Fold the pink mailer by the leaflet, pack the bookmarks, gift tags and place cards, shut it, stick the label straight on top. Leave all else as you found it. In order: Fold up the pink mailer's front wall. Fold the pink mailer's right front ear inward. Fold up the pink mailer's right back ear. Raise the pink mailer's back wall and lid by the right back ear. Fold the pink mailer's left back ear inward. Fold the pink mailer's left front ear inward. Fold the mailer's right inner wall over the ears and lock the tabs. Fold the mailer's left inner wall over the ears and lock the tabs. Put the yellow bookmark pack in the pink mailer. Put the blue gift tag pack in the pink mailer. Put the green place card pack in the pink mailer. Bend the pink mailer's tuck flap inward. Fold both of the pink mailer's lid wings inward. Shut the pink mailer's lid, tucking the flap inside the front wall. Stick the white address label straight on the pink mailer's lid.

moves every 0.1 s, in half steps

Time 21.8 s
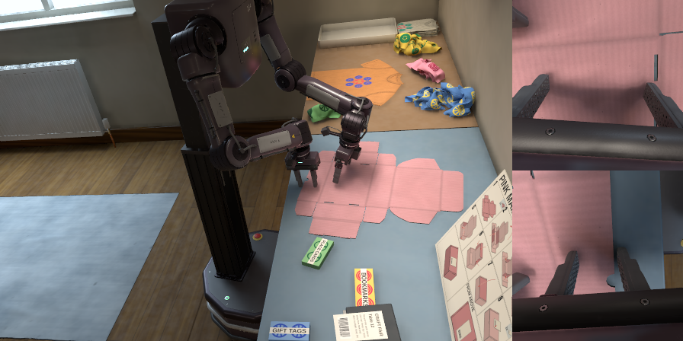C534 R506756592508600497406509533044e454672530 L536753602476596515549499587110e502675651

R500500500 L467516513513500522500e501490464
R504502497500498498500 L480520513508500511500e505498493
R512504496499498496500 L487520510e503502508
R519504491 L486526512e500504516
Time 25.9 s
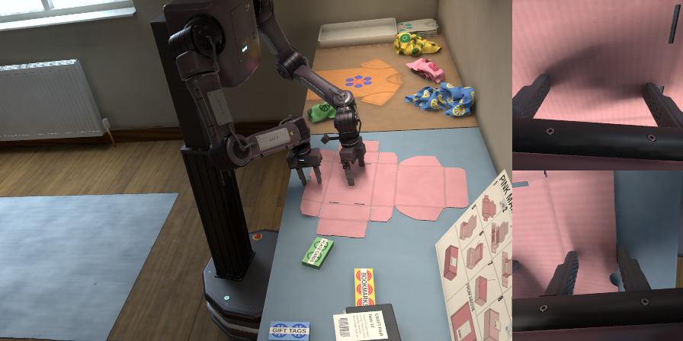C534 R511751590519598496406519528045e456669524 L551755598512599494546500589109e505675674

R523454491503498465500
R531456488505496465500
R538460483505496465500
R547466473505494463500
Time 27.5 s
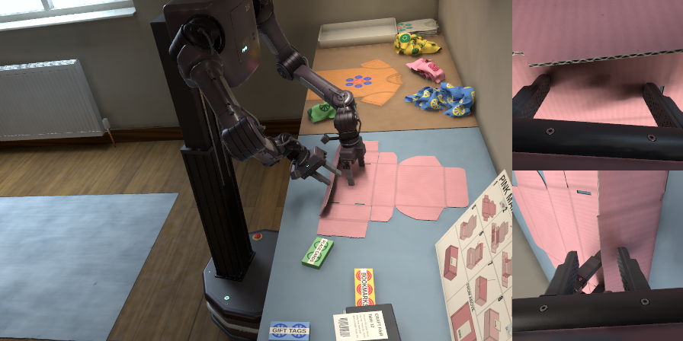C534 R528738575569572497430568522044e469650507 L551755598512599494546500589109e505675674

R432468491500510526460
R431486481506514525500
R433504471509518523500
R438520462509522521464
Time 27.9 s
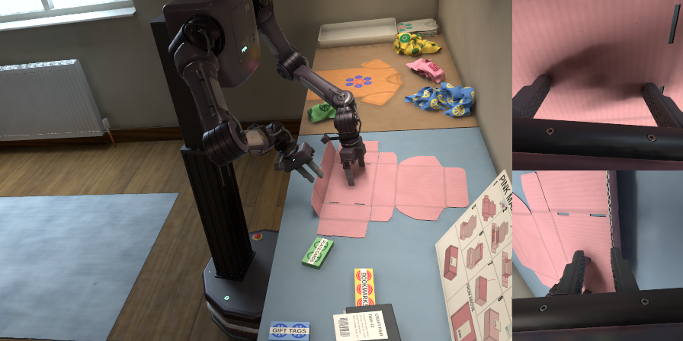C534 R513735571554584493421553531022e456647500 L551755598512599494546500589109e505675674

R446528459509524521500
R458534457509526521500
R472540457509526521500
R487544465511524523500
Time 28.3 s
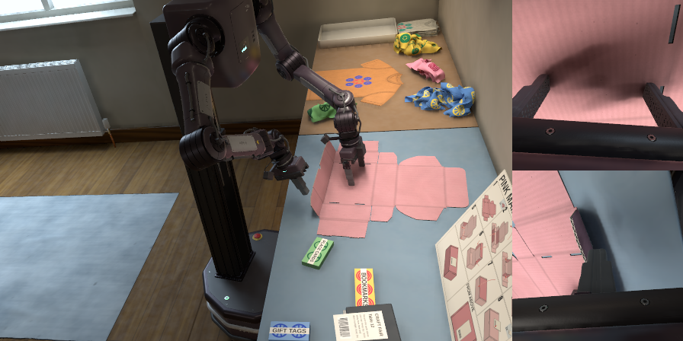C534 R503742561539592490422538550000e443648499 L551755598512599494546500589109e505675674

R498546472511524523500
R517536474513526518500e503528520
R535522473512528516500e515526520
R551510477514528514500e524526525
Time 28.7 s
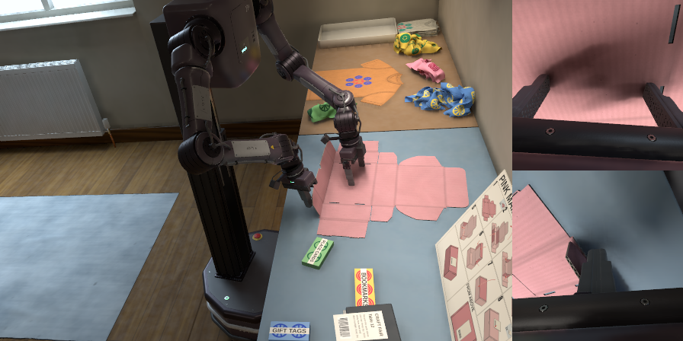C534 R506750555523597493429522567000e442653503 L551755598512599494546500589109e505675674

R561504486516528512500e532528526
R562498498517528510500e538528529
R560496510517528510500e543526531
R552496523517528510500
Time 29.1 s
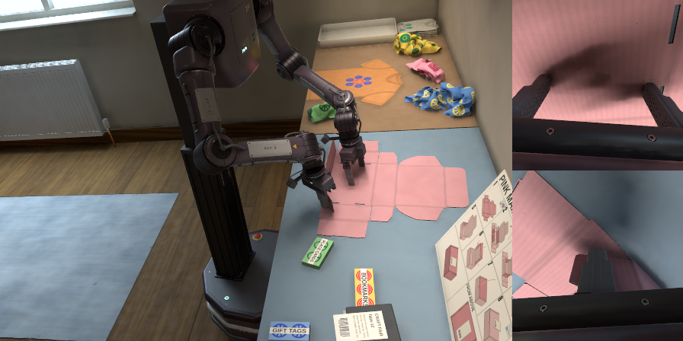C534 R519750554515599502445507583000e450659509 L551755598512599494546500589109e505675674

R543494534517528510500
R534492544517528510500 L493530505500500502500
R523492551517528510500
R508492557515528510500
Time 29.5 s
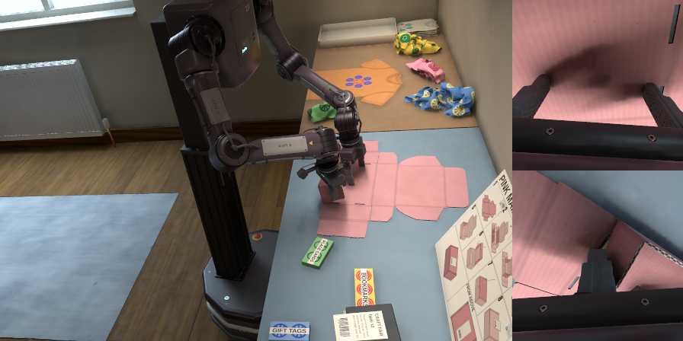C534 R527748563509599513464491593000e457664517 L551755598512599494546500589109e505675674

R496492559515528510500
R482496561514528510500
R470500563512528511500
R468504549507526509500
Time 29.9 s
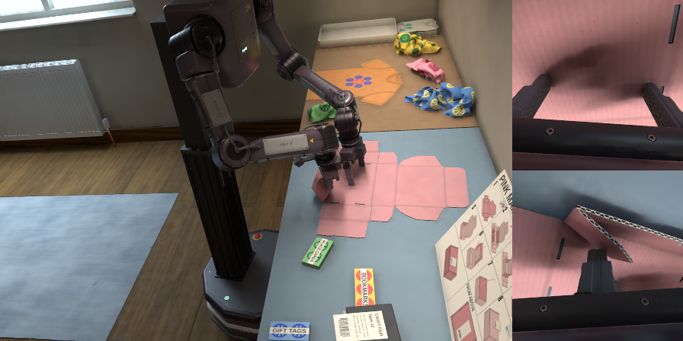C534 R523747576505598521486479597000e457668523 L551755598512599494546500589109e505675674

R470508530503522508500
R478508517503516504500
R487506508500510502500
R512498482496510503500
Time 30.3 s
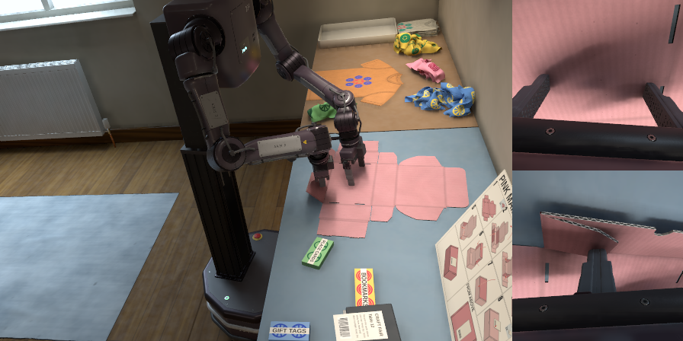C534 R518749581504597522500478598000e453670525 L551755598512599494546500589109e505675674

R538490454492514503500
R545488427488520504500
R536492412486524504526
R537496404488524502500
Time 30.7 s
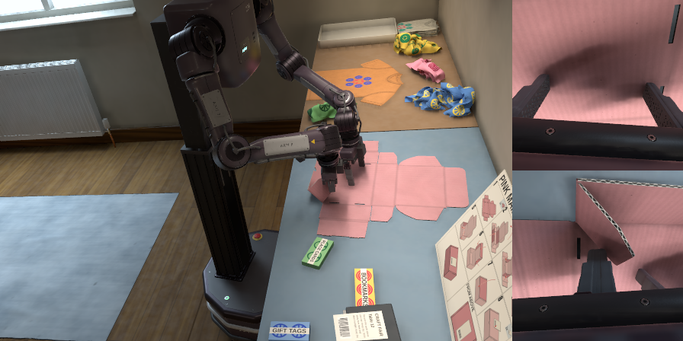C534 R526747567504599514515486598000e457668523 L551755598512599494546500589109e505675674

R546496405490520501540
R555498412492516501540
R564502423494514499540
R575512441498508500534
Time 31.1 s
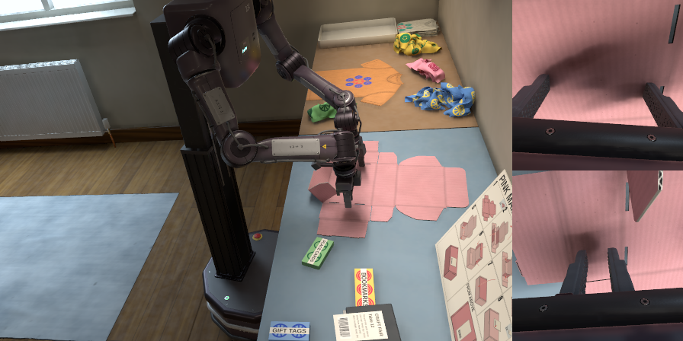C534 R538746547505600507528491596030e464665521 L551755598512599494546500589109e505675674

R583518458502504502500
R575518472505502503500
R556516480
R531510490
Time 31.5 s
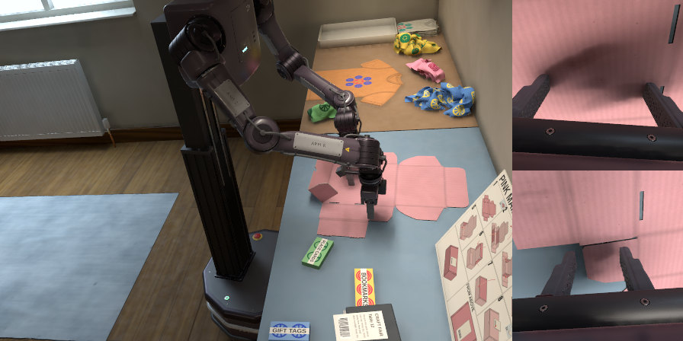C534 R554750540503599510530490595050e480659526 L551755598512599494546500589109e505675674

hold
hold
hold
hold
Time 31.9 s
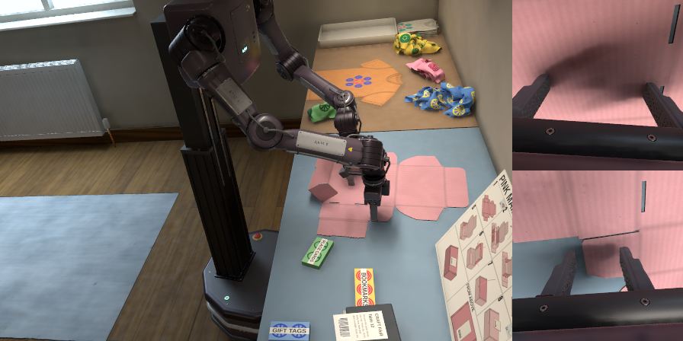C534 R555750540504599510530490595050e481659527 L551755598512599494546500589109e505675674

hold
L495512505500500500500
L498494502497500496500
R504504501502498500500 L516488498494498483500
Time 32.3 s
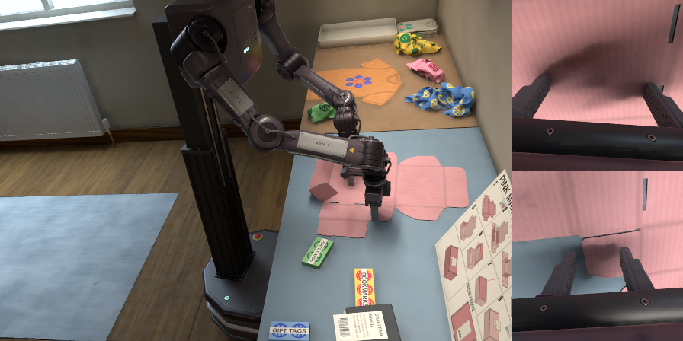C534 R556751539503599510530490595050e481659527 L551755598514599493546500589110e504675675

R509510505502496500500 L531486494488496471500
R511512505500496500500 L534496495486496470500
R510514503 L528508496489496475500
R506516503 L518516498492498485500
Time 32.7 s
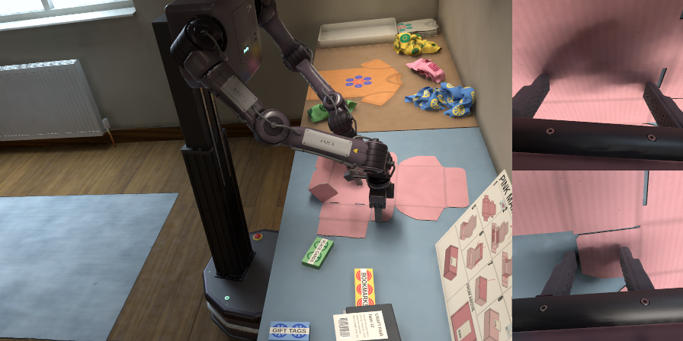C534 R558754540503599510527489596050e485657530 L558754597534593485543499590110e510671683

R501516504 L506522499
R502510512 L502526502502498498500
R507502521 L502528502
R507494521500498500500
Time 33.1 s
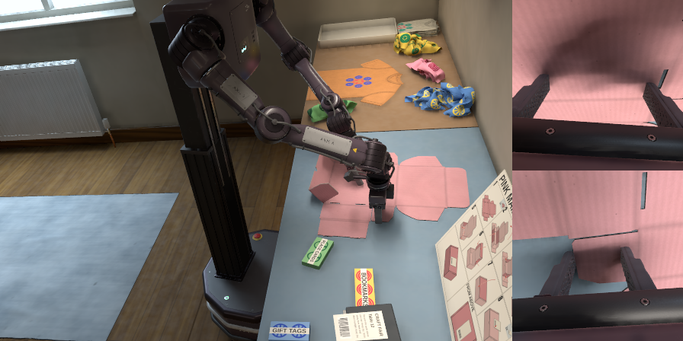C534 R558756541503600508528491596053e487657532 L558755596535592483544500590110e511670684

R507484521
R507472523
R508462527 L500530502
R509454535
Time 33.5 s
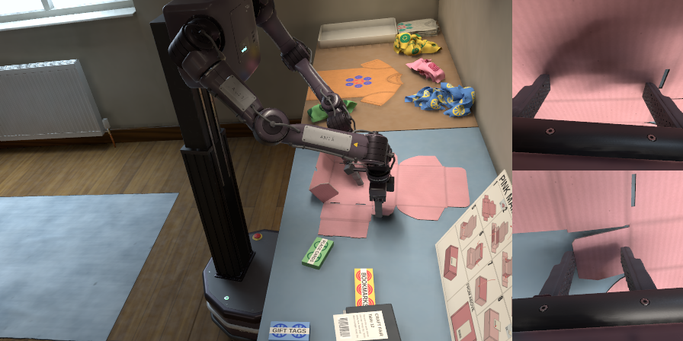C534 R559749543503600507527492596052e486657531 L558755596535592483543500590108e511671684

R512452543e502496498
R514458555e509496505
R517466562
R519480568510500499500
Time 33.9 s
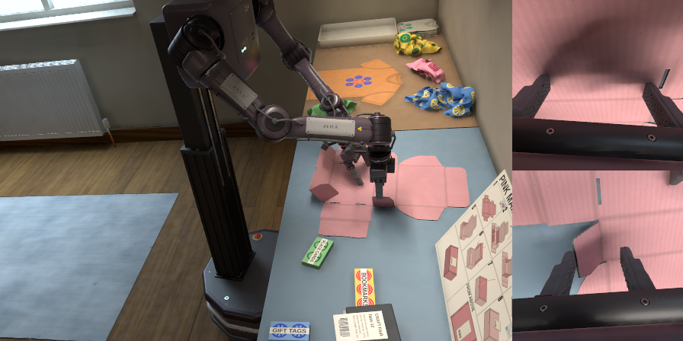C534 R561738552503600508527492596051e488656531 L558755596535592483543500590108e511671684

R521496568514500498500
R521514566518500500500
R522528560518500502500
R522542545519500504500
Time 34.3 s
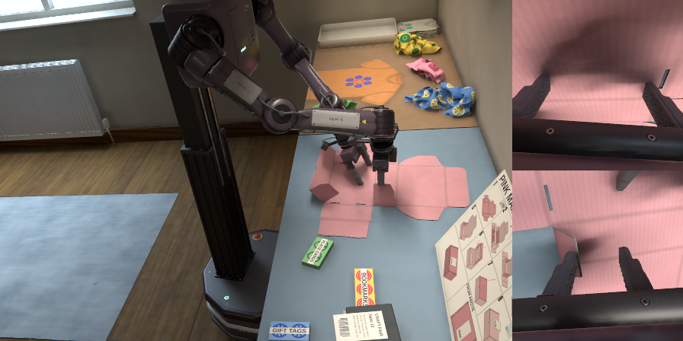C534 R566739567502598518527482594050e493655539 L558755596536592483543500590108e511671683

R521548533517500506500
R518536532515500504500
R519528518508502501500e544454555
R510530515504500501500e533460548
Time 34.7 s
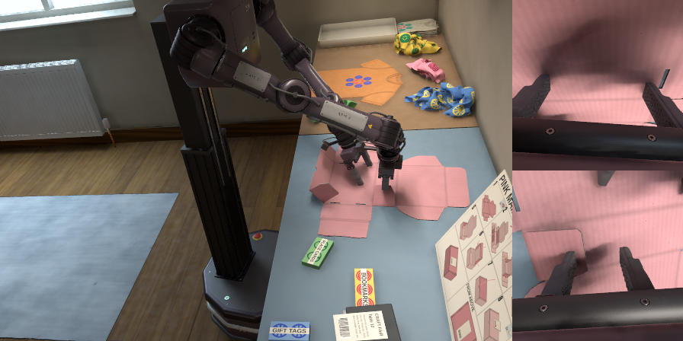C534 R570747572500596527529474592050e502646550 L558755596535592483543500590108e511671684

R502530514503498504500e510492527
R492520503499500510500e491516507
R491496479494500513500e489516495
R491476465486498514500e493508493
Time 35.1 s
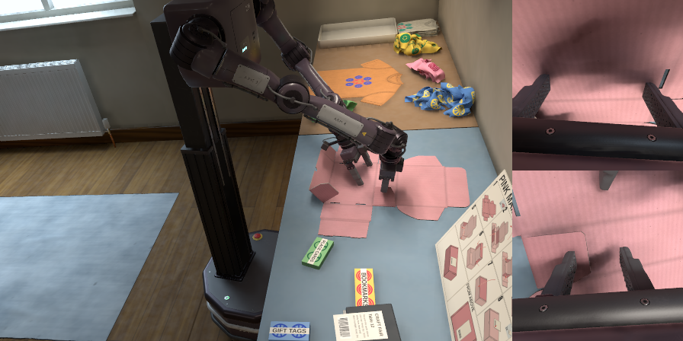C534 R569749571492597524529479593050e503646553 L558755596535592483543500590108e511671684

R489478451480496515500e497504494
R486488439478496515460e497504492
R480498426480496513460e488514486
R478506430483496508460e482520484
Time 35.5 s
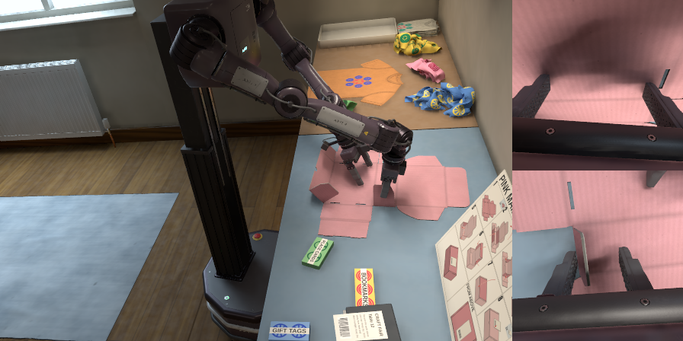C534 R565746557482598508528497596040e501648551 L558755596535592483543500590108e511671684

R486510454491498505460e486516490
R493508479498498502467
R499508492
R502506498500500498500
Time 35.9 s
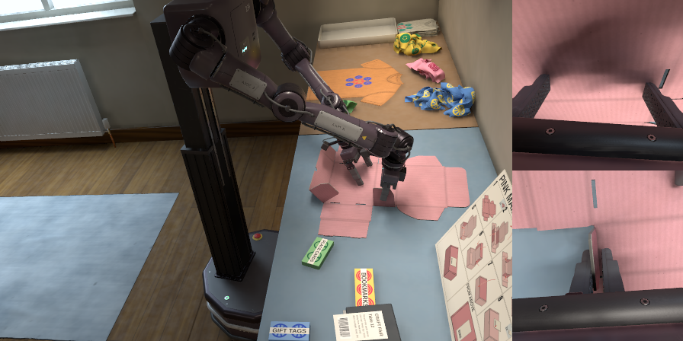C534 R564748553480598506527499596006e499650550 L558755596535592483543500590108e511671684

R500502500497500494500
R498500500496500488500
R494498501495500478500
R492498503492500471500
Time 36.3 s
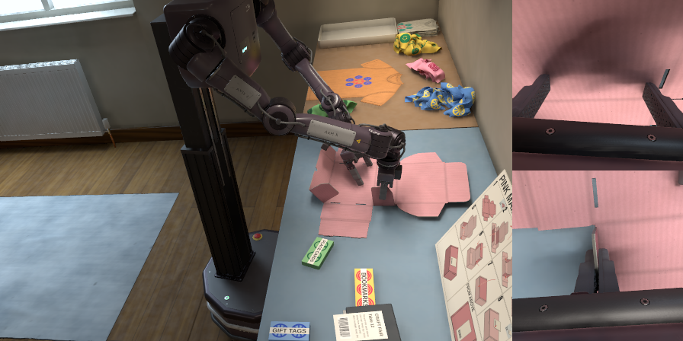C534 R563747553491600502527500596002e491659547 L558755596535592483543500590108e511671684

R488496504491500467500
R486496504491500463500
R486498504491500463500
R487500506491500463500
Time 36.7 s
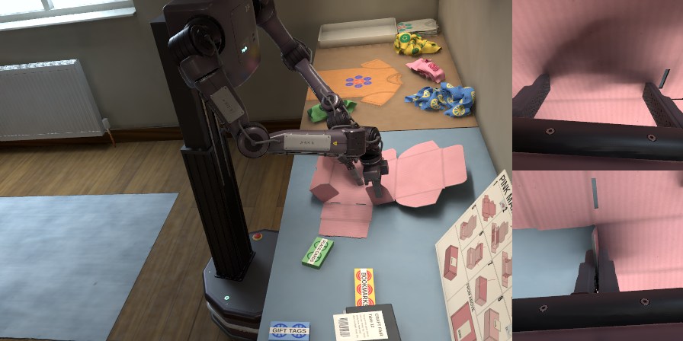C534 R560745553519598494527500596002e471670540 L558755596535592483543500590108e511671684

R485500506491500463500
R479502507491500465500
R473506510494500473500
R463510513496500482500
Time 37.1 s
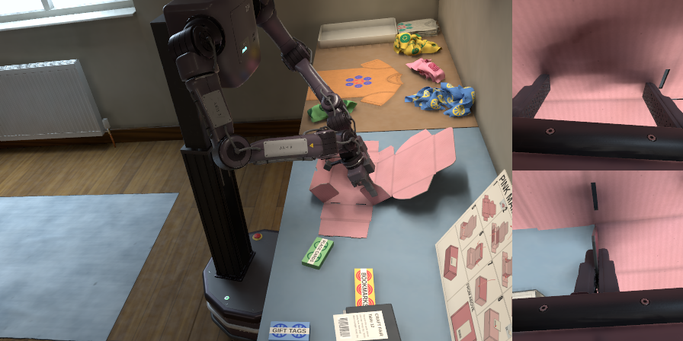C534 R557744554544589488528500596002e457670526 L558755596535592483543500590108e511671684

R452518517
R444528522
R442536522506498513500e478504503
R444542522509496519500
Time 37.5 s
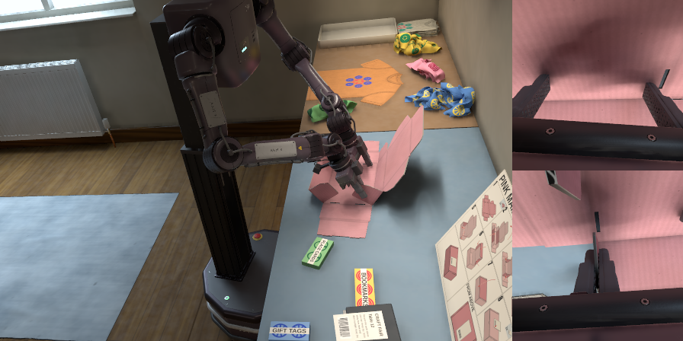C534 R549747556544589487528500596003e451669522 L558755596535592483544500590109e511671684

R454544518507498523500
R462542515507498525500
R469542512
R477544511
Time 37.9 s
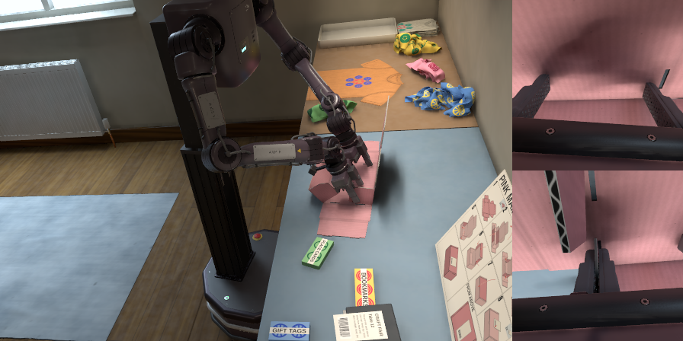C534 R544752558537592489528500596003e450670525 L558755596535592483544500590109e511671684

R485544508
R493540505
R499530504
hold
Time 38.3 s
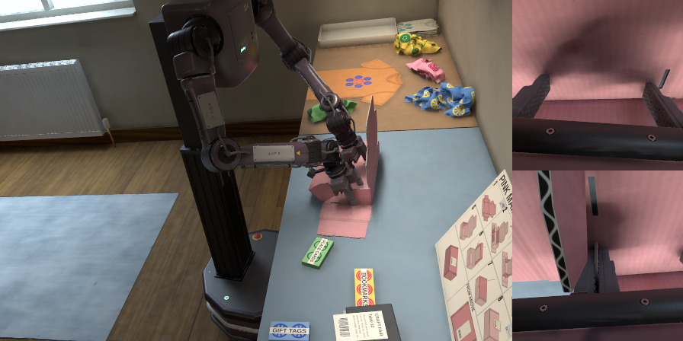C534 R542755558535593490528500596003e450671526 L558755596536592483544500590109e511670683

hold
L499502508
L500478518505496503500e498498516
L510464543501494508497e488494534
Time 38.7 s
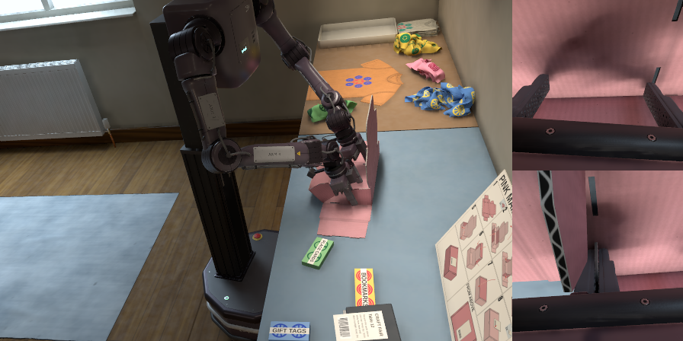C534 R542755558535593490528500596002e449671526 L558751599534593485543499591110e511670685

L518466572500492514493e476496544
L521482594501492520500e473496540
L528494599501492520495
L530500599499490520500
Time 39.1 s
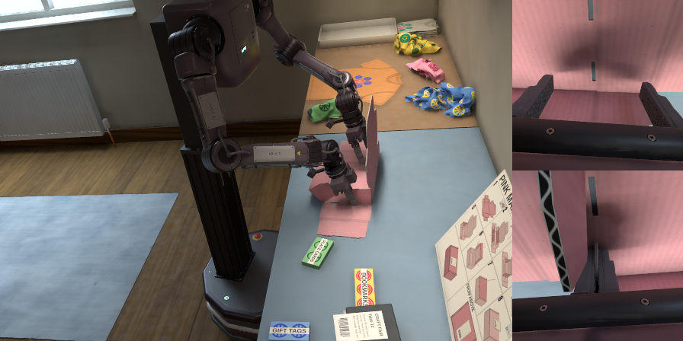C534 R542755558535593490528500596002e450671526 L563748619522597486537505593100e506669694

L528502599499490522496
L530500599501492522500
L535500596501492522500
L548502586499494522500
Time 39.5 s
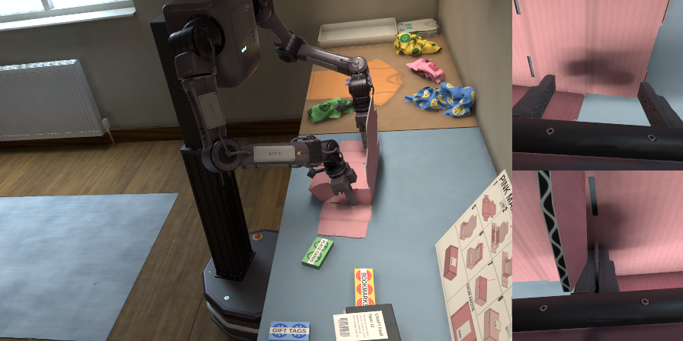C534 R542755558535593490528500596002e450671526 L570748641507599486529511595096e507667698

L560504572499498522500
L575502534500500516500
L576502496501500508500
L539500462
